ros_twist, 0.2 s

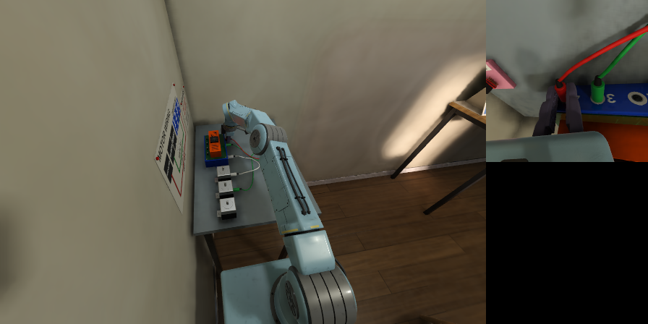R 798 113 31, 17 13 -98, -98 1 -17, 13. Base. Camera 19 170 658, 68 -12 -72, -18 -98 0

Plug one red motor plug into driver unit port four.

twist: {linear: {x: -0.001, y: -0.007, z: 0.000}, angular: {x: 0.00, y: 0.00, z: 0.00}}
gripper: {position: 0.000}
cmd_vel: {linear: {x: 0.000, y: 0.000}, angular: {z: 0.00}}
